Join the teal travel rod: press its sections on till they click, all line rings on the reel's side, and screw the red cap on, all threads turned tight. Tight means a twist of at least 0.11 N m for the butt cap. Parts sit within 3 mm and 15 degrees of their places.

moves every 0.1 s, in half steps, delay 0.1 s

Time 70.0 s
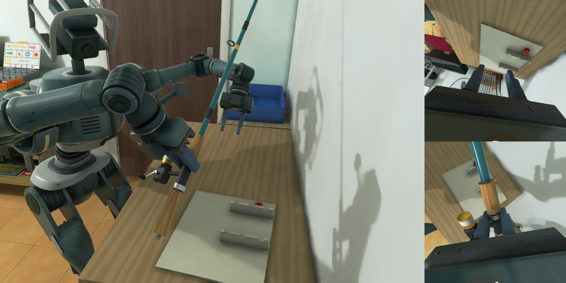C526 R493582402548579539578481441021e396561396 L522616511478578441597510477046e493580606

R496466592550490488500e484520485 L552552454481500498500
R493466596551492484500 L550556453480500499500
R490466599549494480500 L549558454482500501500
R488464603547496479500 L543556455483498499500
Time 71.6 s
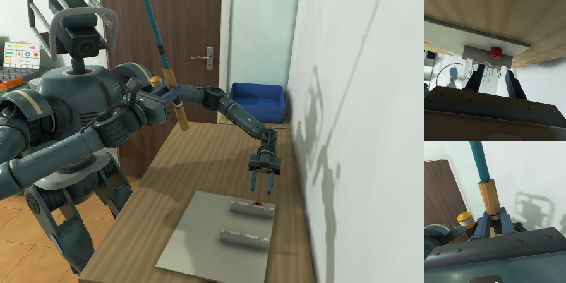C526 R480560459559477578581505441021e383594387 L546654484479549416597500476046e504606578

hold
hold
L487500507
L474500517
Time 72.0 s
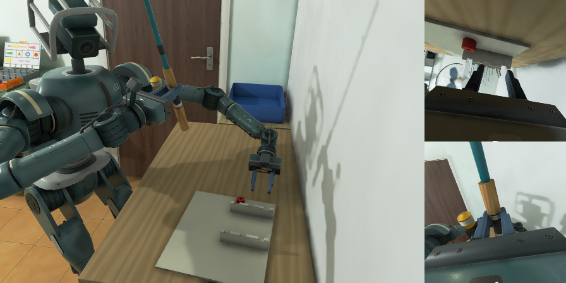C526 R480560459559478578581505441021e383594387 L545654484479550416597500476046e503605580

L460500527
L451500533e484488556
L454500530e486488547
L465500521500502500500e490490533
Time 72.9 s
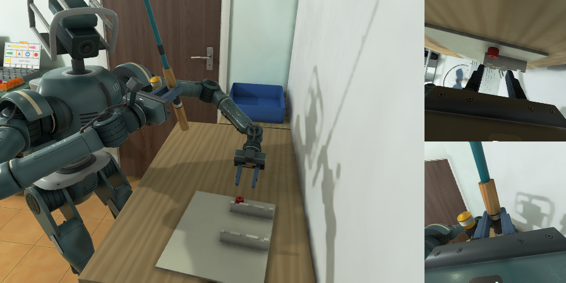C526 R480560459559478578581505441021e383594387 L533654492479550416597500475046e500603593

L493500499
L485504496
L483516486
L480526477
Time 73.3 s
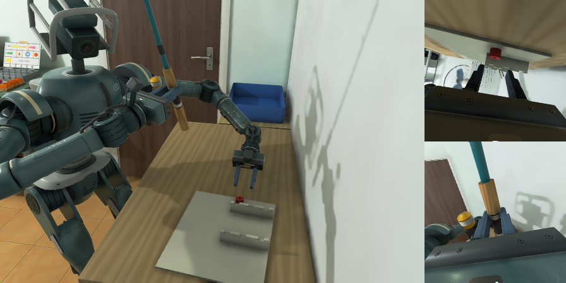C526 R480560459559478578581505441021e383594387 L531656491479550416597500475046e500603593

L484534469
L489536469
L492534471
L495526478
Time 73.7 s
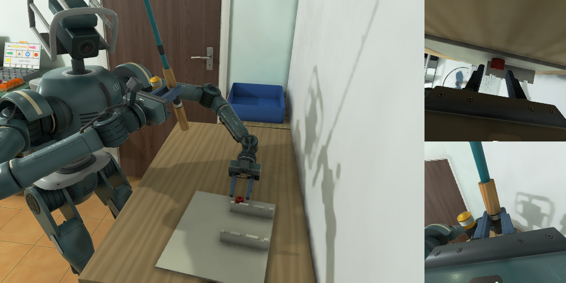C526 R480560459559478578581505441021e383594387 L528663484478550416597500475046e501608587

L496516486
L498508493
L500504497
L500502500
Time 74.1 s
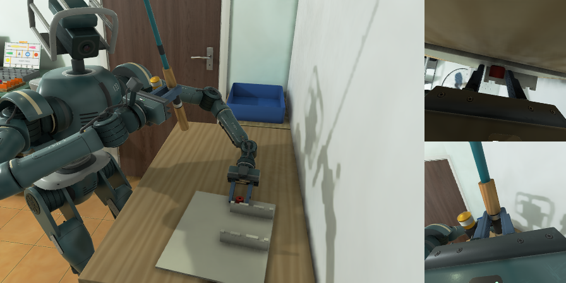C526 R480560459559478578581505441021e383594387 L528666482479550416597500475046e501609585

hold
L500500500500500500471
hold
hold
hold
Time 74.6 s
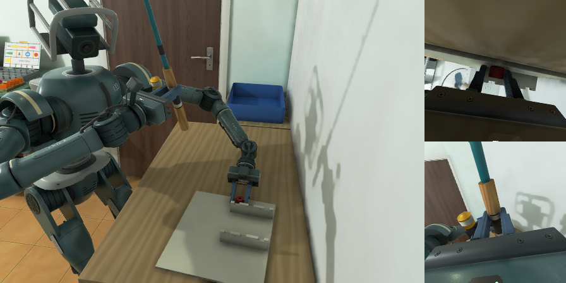C526 R480560459559478578581505441021e383594387 L528666482479550416597500475029e501609585

hold
hold
L500498500
L500488500
L500476500
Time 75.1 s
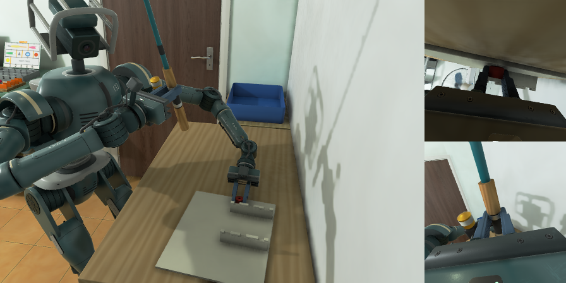C526 R480560459559478578581505441021e383594387 L528665482479550416597500475027e501609586

L500460500
L502448501
L500454500
L500466500
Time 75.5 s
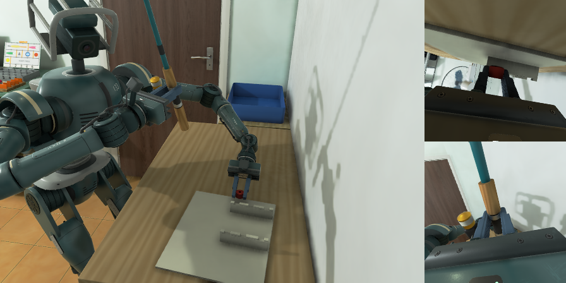C526 R480560459559478578581505441021e383594387 L528656482479550416597500475027e501604588

L500484500
hold
hold
hold
L491490495501502498500
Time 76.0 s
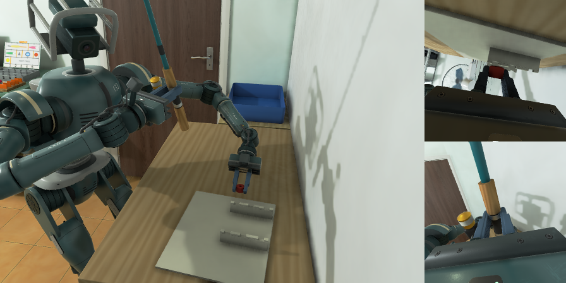C526 R480560459559478578581505441021e383594387 L527653482479550416597500475027e501603588

L481478492504508498500
L464464487510514497500e510464487
L449452480514518498500e512452481
L440438476515522497500e512444479
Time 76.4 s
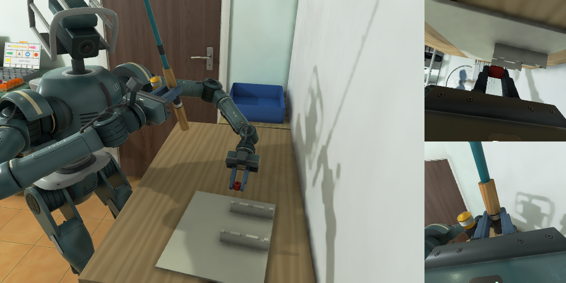C526 R480560459559478578581505441021e383594387 L522647480473554420595500468027e503596586

L436434475517524495500
L434432474518526496500
L434432474518526496500
L436432475518524496500
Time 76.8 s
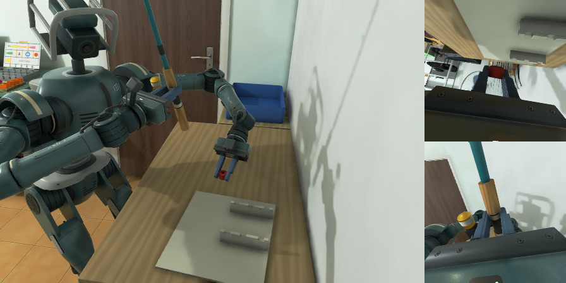C526 R480560459559478578581505441021e383594387 L507633474462565434587503451027e505584579

L436432475518524496500
L443434475515524497500
L452436477514522498500
L466440481511516499500
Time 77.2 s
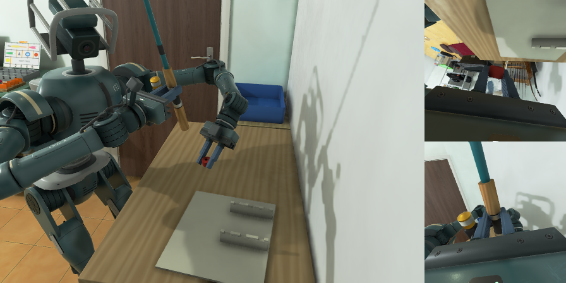C526 R480560459559478578581505441021e383594387 L494619469453574451577507437027e505574567

L478448483508512499500e493462461
L487462487506508499500
L493478492504504498500
L498488496500502500500
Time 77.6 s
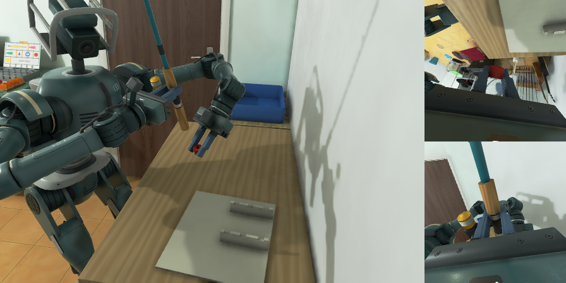C526 R480560459559478578581505441021e383594387 L490609466450577460572511431027e504568561

hold
hold
L502502501
R500498500498500503500 L502502501501500498500
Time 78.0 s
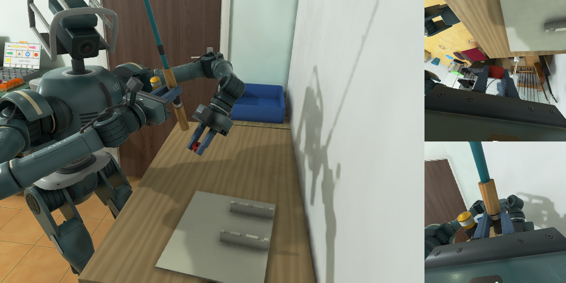C526 R480560459559478578581505441021e383594387 L490608465450577460571511431027e504568561

R502498501493498505500
R500498503491498508500 L502500501
R500498503492500507500 L502500501
R500498500495502503500
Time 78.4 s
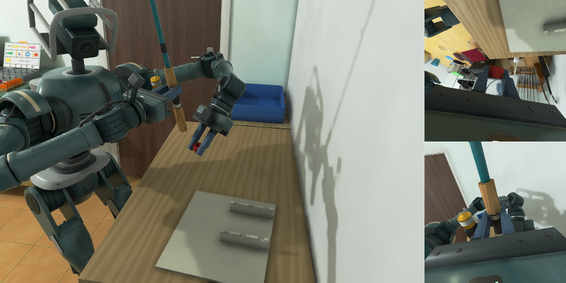C526 R480560460559485580581506441021e382589387 L490608466450577461571511431027e504568561

R498500499499500502500
hold
hold
hold
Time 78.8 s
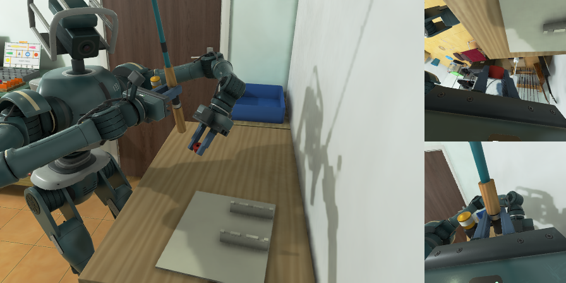C526 R480560460559486580581506441021e382588387 L490608466450577461571511431027e504568561

R500498500 L494496501
L490490503
L483482505
L477476507
L471478510
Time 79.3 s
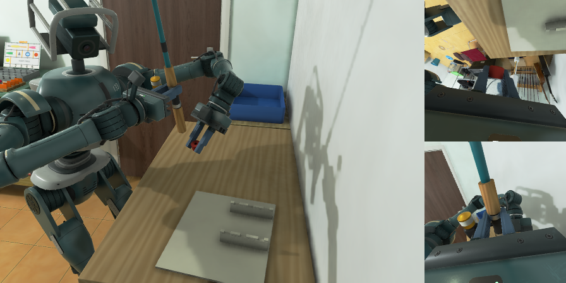C526 R480560459559486580581506441021e382588387 L487605466450577461571511431027e504566562

L470484512
L472490513
L474494513
L477496510
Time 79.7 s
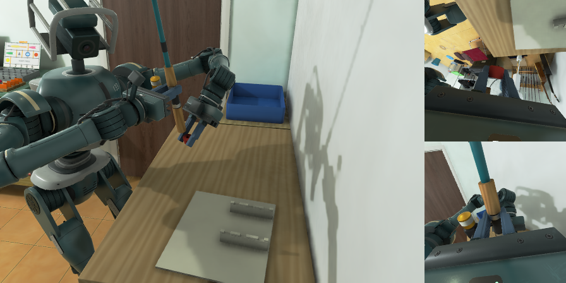C526 R480560460558486580581507443021e382588387 L482603469451578461572510431027e503564565

L481496508
L489496504500502503500
hold
L500502500
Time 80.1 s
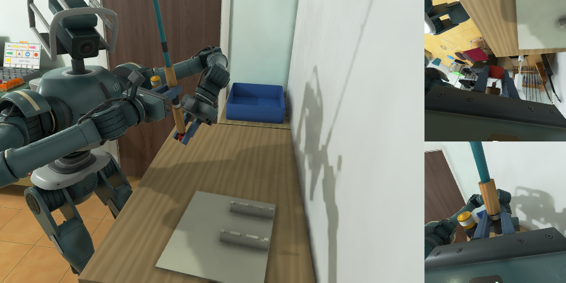C526 R480560459559486580581505441021e382588387 L479602470450577461571511431027e503564566

hold
hold
hold
L500498500
L500494500
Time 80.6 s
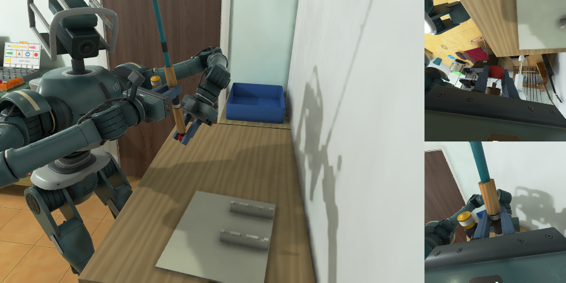C526 R480560460559486580581506441021e382588387 L479602470450577461571511431027e503564566

L500492497
L501492498
L501492498
L501490498
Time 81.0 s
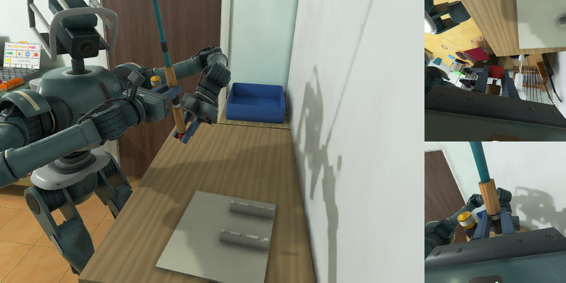C526 R480560460559486580581506441021e382588387 L479600470450577461571511431027e503564566

L501490498
L503490500
L501488498
R500500500500500500500 L500500500
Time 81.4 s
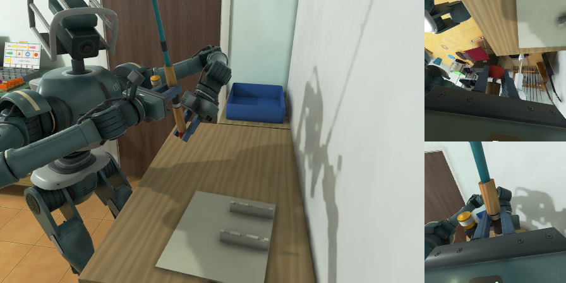C526 R480560460559485580581505441021e382589387 L479598469450577461571511431027e502563565

L500506503
hold
hold
hold
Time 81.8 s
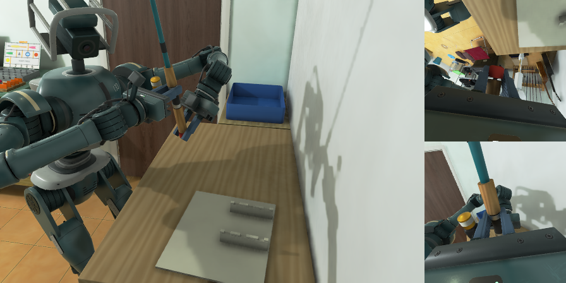C526 R480560459559485580581506441021e382589387 L479599470450577461571511431027e503563565

hold
R500498500 L503504502
L502506504
L499508502
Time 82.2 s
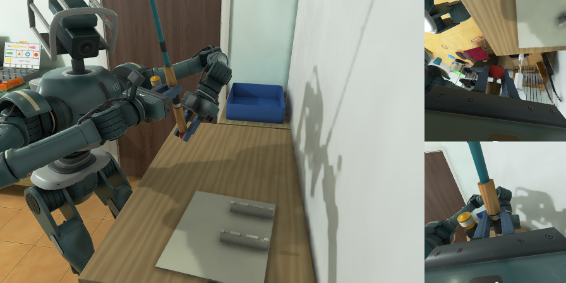C526 R480560459559485579581505441021e382589387 L480600470450577461571511431027e503564566

L496512502
L496510502
L497506500
hold
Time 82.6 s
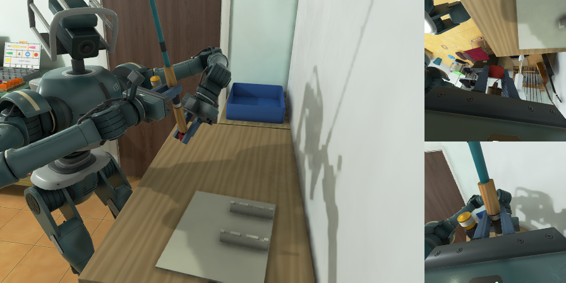C526 R480560459559485579581505441021e382588387 L479602470450577461571511431027e503565566

hold
L500500500
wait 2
L503498500
L504494498
L504492498
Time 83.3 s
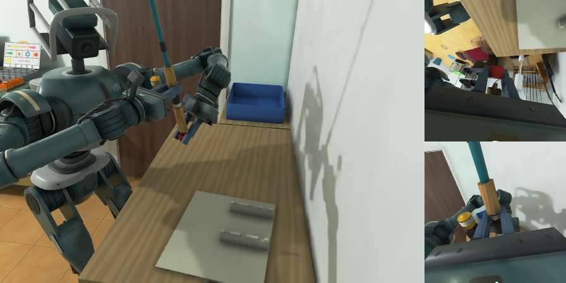C526 R480560459559485579581505441021e382589387 L479601470450577461571511431027e503565566

L503490500
L501490498
L501490498
L501490498
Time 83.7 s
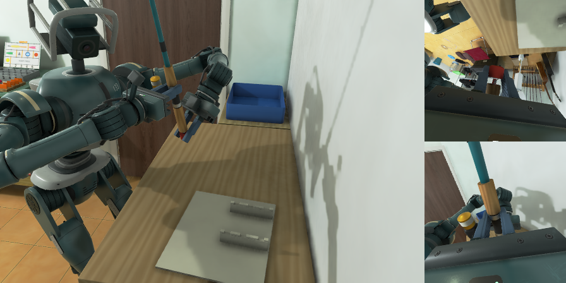C526 R480560459559485579581505441021e382589387 L480599470450577461571511431027e503564565

L501490498
L501490498
L500492497
L497490498
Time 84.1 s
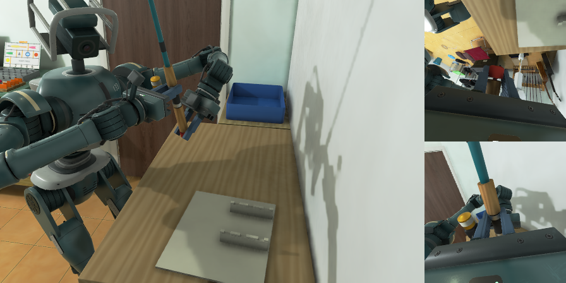C526 R480559459559485579580505441021e382589387 L480598469450577461571511430027e503563565

L495488496
R500500500 L500502500
R502502501500500500500
hold
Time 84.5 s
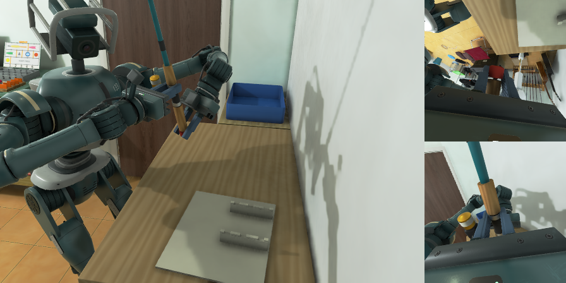C526 R480559459559485579581505441021e382589387 L480598469450577461571511431027e503563565

hold
hold
hold
L500496500498494499500
L500494497497486495500
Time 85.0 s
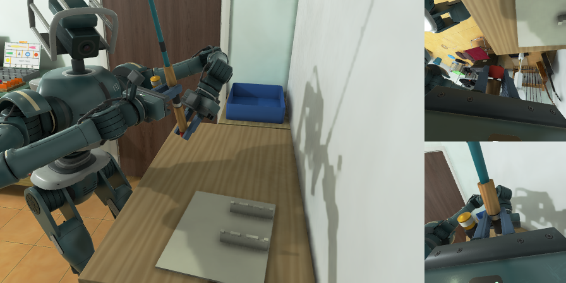C526 R480559459559485579581505441021e382589387 L480598469450577461572511431027e502563566

L500494497495476491500
L502494497493470489500
L502494497491468488500
L502494497491466488500
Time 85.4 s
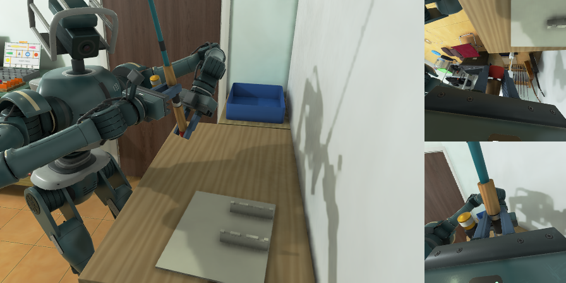C526 R480559459559485579581505441021e382589387 L481598469464579450584504446027e500559572

L502494497491466485500
L504494498491468485500
L501492498491470488500e474458517
L503494500491474488500e472458513
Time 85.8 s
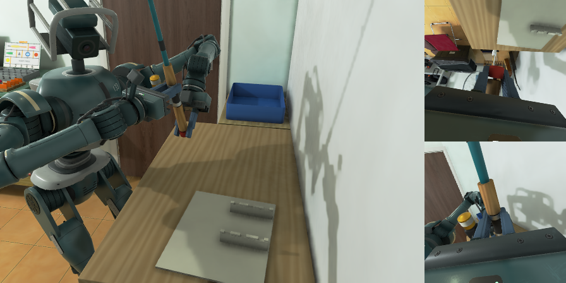C526 R480559459559485580581505441021e382589387 L481598468486579440595494469027e496551576

L502498501493486492500
L500504503497496495500
L502508504
L501508506
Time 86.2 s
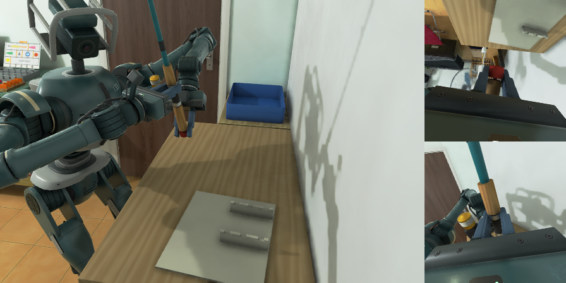C526 R480559460559485580581505441021e382589387 L482598468495577437598490480027e493548577

hold
L500506503
R501496496
hold
hold
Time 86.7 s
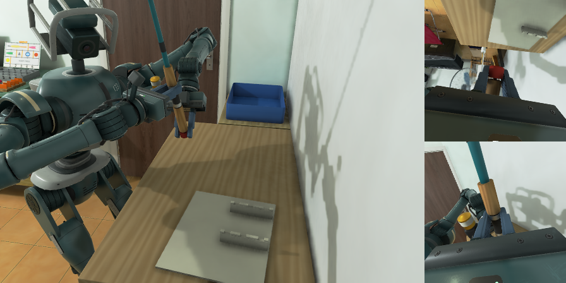C526 R480560460559485580581505441021e382589387 L482599469495577436598490480027e494549577

L499500502
L500498500500502497526
L498498499
hold
L500500500501502498500
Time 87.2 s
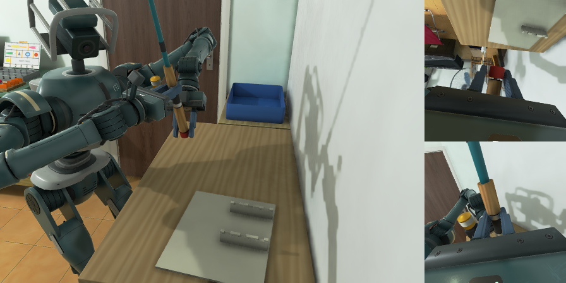C526 R480559459559485579581505441021e382589387 L482598468495577436597489480045e493549577

hold
hold
L500500503
L501496506
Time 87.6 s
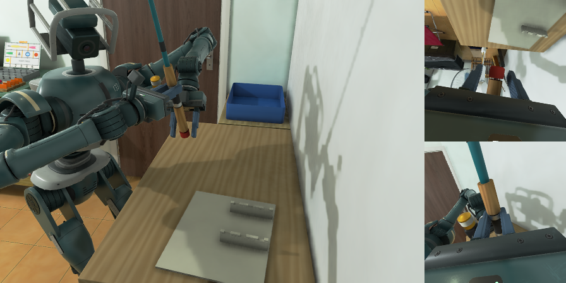C526 R480559459559485579581505441021e382589387 L482598469495577437597489479053e494549577

R500500500 L501490508
L502480514
R498498499 L502472520496500502500
R498492493504500498500 L507464526485504506500
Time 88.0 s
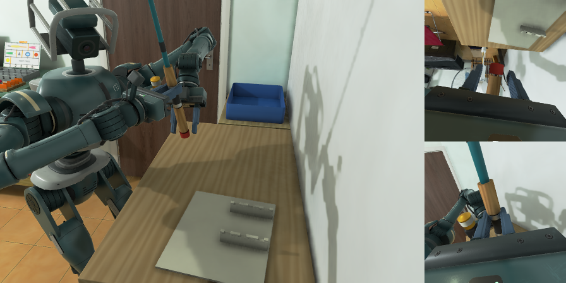C526 R480560459559485579581505441021e382589387 L482594472495577436597489479053e493549581

R500484487510500497500 L513460526472506513500
R502476481515500494500 L518462522460504527500
R503472477516500492500 L519466518455498544500
R502474478515500491500 L519472512462488564500
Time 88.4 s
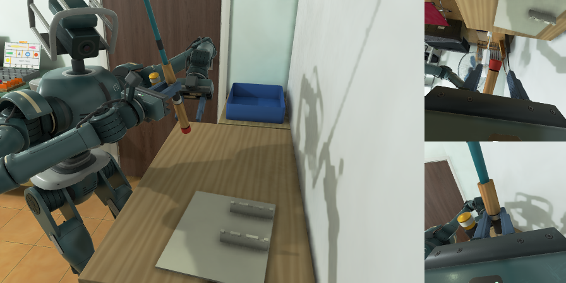C526 R480555455558475577581507441021e382593387 L486586476480554418598503478053e495565596

R501476483513500493500 L517480508472482580500
R501480483512500494500 L515486504484480592500e500552526
R501484486509502495500 L513490503492482598500e500542516
R500486487509502495500 L512490501497486600500
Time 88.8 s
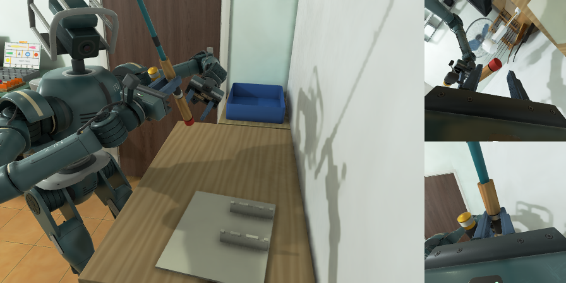C526 R481551451557466575581508442021e383597387 L489582478467523408578562488053e495577602

R501486488509500495500 L510490500502492601500
R501486488509500495500 L508492499506500602500
R501484488509500495500 L508492499506504602500
R501486488508500496500 L506490499509510601500
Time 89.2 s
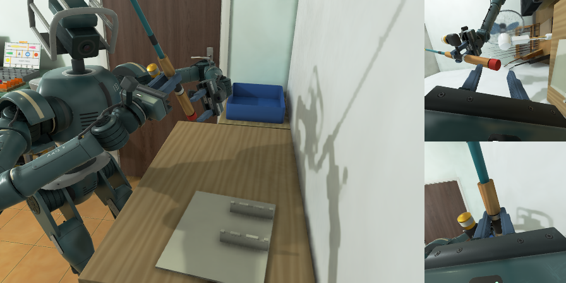C526 R481548448556459572581509442021e385601388 L491580478461498408512599492053e496586601

R500486490508500496500 L507490498512514601500e507516488
R502488491509500495500 L505490497513520600500e508508486
R502486491509500495500 L505490497516524596500e510512485
R502488491508500496500 L508490496518528596500e512514481
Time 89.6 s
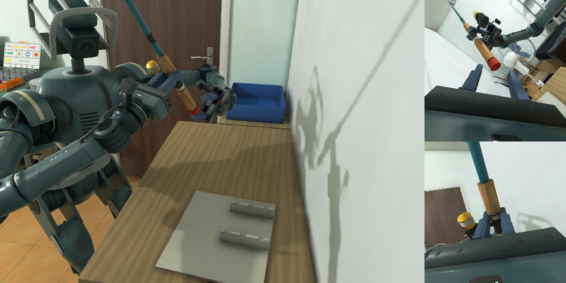C526 R481546446555453569581510442021e387604389 L493578477458476412441580506053e498589598

R500486490508500496500 L505490497520532595500e513508480
R500488490508500496500 L504490495521536593500e512502479
R500488490508500496500 L505488497522540591500e512500479
R502488491508500496500 L505488497526544589500e512498479
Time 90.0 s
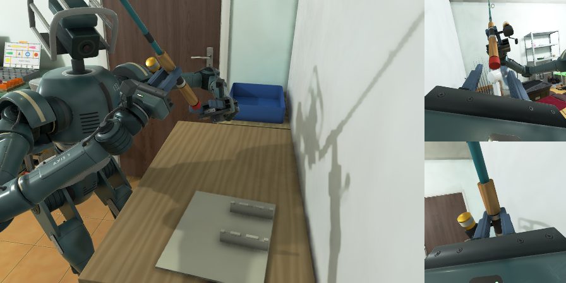C526 R482544444553447566581511443021e388607390 L495575476458459419409520537053e501590593

R502490491508500496500 L504488495527546588500e510496477
R502490491508500496500e506506502 L504486495527548585500e509490479
R502488491509500495500e509514505 L505486497528550584500
R502488491508500496500e514518508 L505484497532554582500
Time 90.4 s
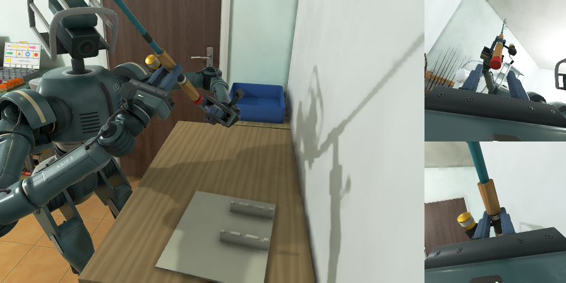C526 R482541441551441562582511444021e390609391 L496572475459448425445449566053e502588589

R501488493508500496500e509516507 L505484497534556580500
R501490493508500496500 L505486497535556579500
R503490492508500496500 L505484497537554575500
R502490494507500495500 L506484499536550567500
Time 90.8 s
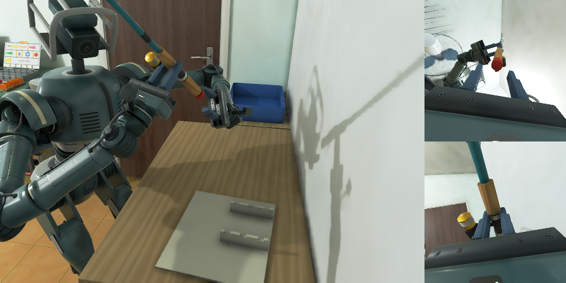C526 R483540440550436559582512444021e392612392 L497569475460444428504420560053e503584586

R501492496505500497500 L504488498532542556500
R501494496504500498500 L503490500523532541500
L501494498513520526500
R500496500 L500496500507510513500
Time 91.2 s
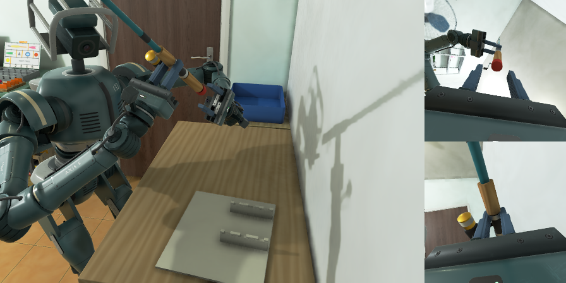C526 R483539439548434557582512445021e394614393 L498567474459444428543419539053e503582585

hold
hold
hold
L497496495500502503492
L494488488503504505500
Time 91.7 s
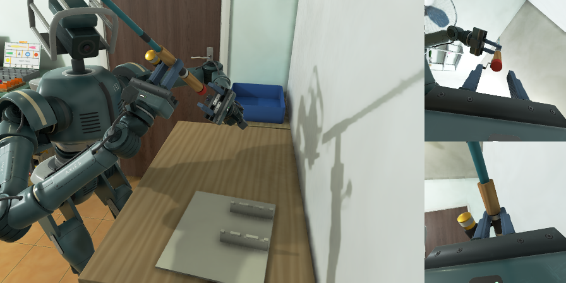C526 R483539439548434557582512445021e394614393 L498567474460444428545419537052e503581585

L492480478507506511500
L488476473507506513500
L485476473506506512500e503484480
L489480476505506509500e502482481
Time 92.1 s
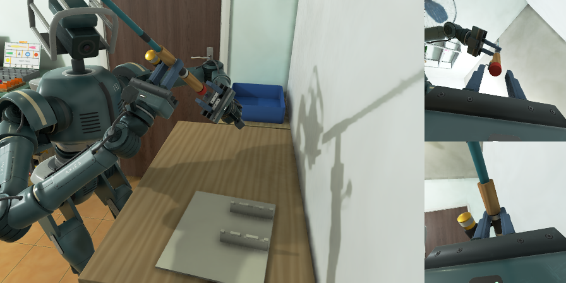C526 R483538439548434557582512445021e394614393 L496563469461444427553421531045e504579581

L491486480505504507500
L493490487503502505500
L495494493
hold
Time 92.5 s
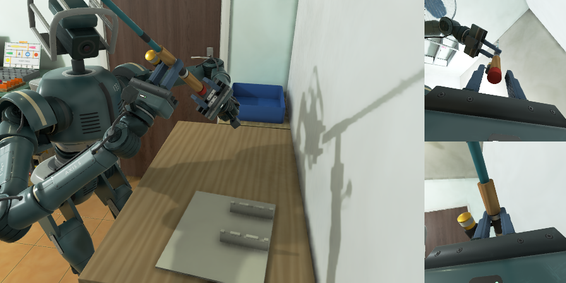C526 R483538439548434557582512445021e394614393 L494560465461445426558423527045e504577579

hold
L500500500500500500478
hold
hold
